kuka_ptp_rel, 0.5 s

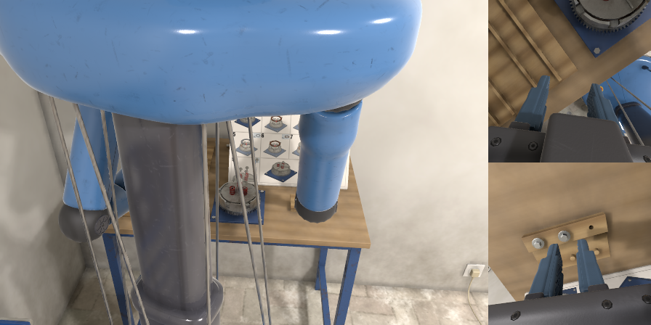R joints -14 12 87 1 -97 0, 502 -106 86, 3 2 -100, -25 97 1, 22. L joints 0 -37 138 0 -80 -29, 286 215 144, 34 0 -94, -45 -88 -17, 50. Torso joints 830. Base. Camera -590 -348 920, 76 33 -56, 41 -91 1

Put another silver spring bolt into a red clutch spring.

R: PTP_REL {A1 0.77, A2 1.02, A3 -3.92, A4 -0.55, A5 1.09, A6 -5.34}
L: PTP_REL {A1 -0.08, A2 0.11, A3 -0.06, A4 -0.04, A5 -0.08, A6 0.08}
